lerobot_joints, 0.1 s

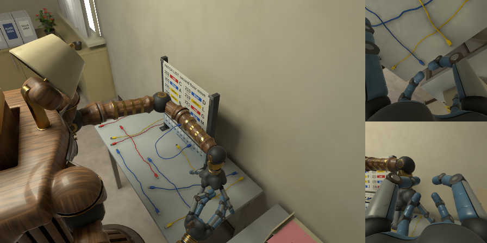R joints 91 84 -137 135 82 59 103, 563 -293 1139, 82 39 42, 58 -51 -64, 50, tips 0 -35 178, 35 0 179, 0 35 179, -35 0 179. L joints 6 86 -95 87 88 -85 -84, 629 -155 946, -2 1 -100, 97 25 -2, 20, tips 0 20 163, 146 0 158, 0 -20 162, -146 0 158. Torso joints 327. Base. Camera 181 -752 2049, 33 68 -65, 91 -42 2
{"right_j1.pos": 90.6, "right_j2.pos": 84.1, "right_j3.pos": -136.5, "right_j4.pos": 134.7, "right_j5.pos": 82.0, "right_j6.pos": 59.1, "right_j7.pos": 102.8, "right_grip.pos": 26, "right_thumb_x.pos": 0.0, "right_thumb_y.pos": -34.9, "right_thumb_z.pos": 178.4, "right_index_x.pos": 35.0, "right_index_y.pos": -0.1, "right_index_z.pos": 178.8, "right_middle_x.pos": 0.2, "right_middle_y.pos": 34.7, "right_middle_z.pos": 179.0, "right_ring_x.pos": -34.8, "right_ring_y.pos": -0.1, "right_ring_z.pos": 178.6, "left_j1.pos": 5.9, "left_j2.pos": 86.5, "left_j3.pos": -95.4, "left_j4.pos": 87.1, "left_j5.pos": 87.6, "left_j6.pos": -84.9, "left_j7.pos": -84.0, "left_grip.pos": 10, "left_thumb_x.pos": 0.0, "left_thumb_y.pos": 19.9, "left_thumb_z.pos": 163.2, "left_index_x.pos": 145.8, "left_index_y.pos": -0.2, "left_index_z.pos": 157.8, "left_middle_x.pos": -0.2, "left_middle_y.pos": -19.8, "left_middle_z.pos": 162.5, "left_ring_x.pos": -145.9, "left_ring_y.pos": 0.2, "left_ring_z.pos": 157.7, "t1.pos": 327.3, "forward.pos": 0.0, "left.pos": 0.0, "turn_left.pos": 0.0}

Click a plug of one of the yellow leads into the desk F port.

{"right_j1.pos": 90.7, "right_j2.pos": 84.5, "right_j3.pos": -136.1, "right_j4.pos": 135.1, "right_j5.pos": 82.4, "right_j6.pos": 58.9, "right_j7.pos": 102.7, "right_grip.pos": 26, "right_thumb_x.pos": 0.0, "right_thumb_y.pos": -34.5, "right_thumb_z.pos": 178.4, "right_index_x.pos": 34.2, "right_index_y.pos": -0.1, "right_index_z.pos": 178.8, "right_middle_x.pos": 0.3, "right_middle_y.pos": 34.3, "right_middle_z.pos": 178.9, "right_ring_x.pos": -34.4, "right_ring_y.pos": -0.1, "right_ring_z.pos": 178.6, "left_j1.pos": 1.1, "left_j2.pos": 84.8, "left_j3.pos": -96.3, "left_j4.pos": 75.4, "left_j5.pos": 86.3, "left_j6.pos": -82.3, "left_j7.pos": -90.6, "left_grip.pos": 10, "left_thumb_x.pos": 0.0, "left_thumb_y.pos": 19.9, "left_thumb_z.pos": 163.2, "left_index_x.pos": 145.1, "left_index_y.pos": -0.2, "left_index_z.pos": 158.1, "left_middle_x.pos": -0.2, "left_middle_y.pos": -19.9, "left_middle_z.pos": 162.6, "left_ring_x.pos": -145.9, "left_ring_y.pos": 0.2, "left_ring_z.pos": 157.8, "t1.pos": 323.3, "forward.pos": 0.1, "left.pos": -0.1, "turn_left.pos": 0.0}
